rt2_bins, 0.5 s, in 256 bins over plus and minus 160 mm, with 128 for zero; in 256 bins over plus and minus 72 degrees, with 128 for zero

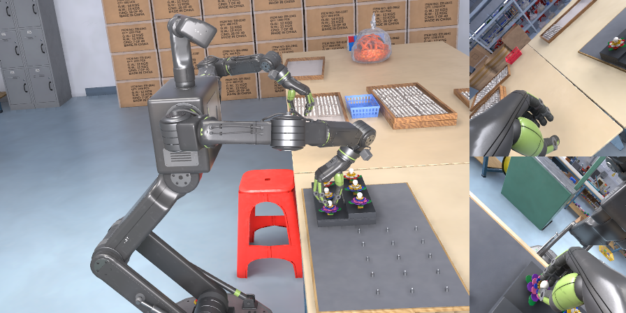R 454 -129 73, 0 -1 -100, -97 -23 0, 9, tips 15 34 125, 21 59 126, 4 58 126, -13 55 122, -28 57 110. L 356 384 201, -1 0 -100, -100 5 1, 25, tips 15 -27 125, 21 -66 125, 4 -67 125, -13 -67 122, -28 -69 109. Base. Camera 447 -1673 815, -16 92 -35, 99 14 -9

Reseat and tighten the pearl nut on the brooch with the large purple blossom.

0 128 127 128 128 128 98 255 129 136 125 128 123 126 129 126 126 128 128 128 128 128 128 128 128 128 128 128 128 190 128 128 128 128 128 128 128 128 128 128 128 128 128 128 128 128 128 128
